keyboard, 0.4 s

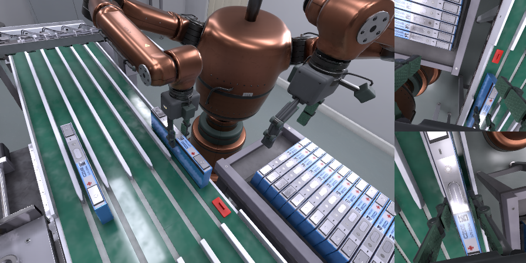R -8 501 454, 0 100 0, 80 0 60, 32. L 262 344 358, 0 100 0, -80 0 -60, 138. Camera 577, 8 71 70, 99 -11 0

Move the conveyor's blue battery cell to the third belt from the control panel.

R> r3 x32
